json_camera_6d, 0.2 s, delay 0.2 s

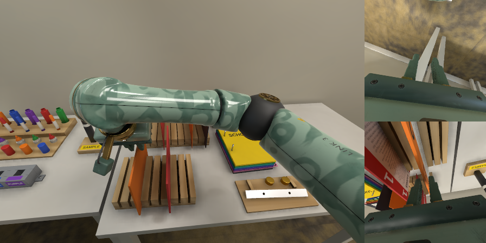R -126 67 436, 0 47 88, -100 6 -3, 17. L -190 487 476, 18 62 77, -97 24 3, 28. Base. Head -12 37. Camera 1337, 0 -80 -61
{"right": {"position": [-0.126, 0.067, 0.436], "rotation": [0.068, 0.882, -0.466, -0.998, 0.061, -0.030], "gripper": 0.017}, "left": {"position": [-0.190, 0.487, 0.476], "rotation": [0.171, 0.748, -0.641, -0.969, 0.244, 0.026], "gripper": 0.028}, "base": [0.000, 0.000, 0.000], "head": [-0.214, 0.649]}

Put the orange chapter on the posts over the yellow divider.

{"right": {"position": [-0.125, 0.081, 0.459], "rotation": [0.076, 0.881, -0.466, -0.997, 0.068, -0.034], "gripper": 0.017}, "left": {"position": [-0.190, 0.487, 0.476], "rotation": [0.171, 0.748, -0.641, -0.969, 0.244, 0.026], "gripper": 0.029}, "base": [0.000, 0.000, 0.000], "head": [-0.214, 0.650]}
